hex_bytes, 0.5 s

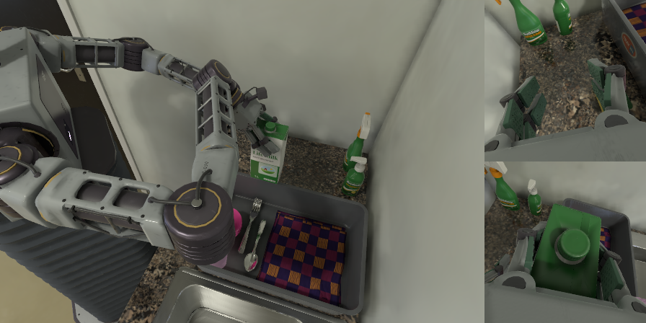R 83 582 580, 69 69 -24, -34 2 -94, 59. L 110 736 751, 71 67 -22, -29 -1 -96, 76. Camera 893, 0 76 65, 100 0 0

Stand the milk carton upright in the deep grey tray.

46AA636768617FD78E9058147BF7E180080C806531
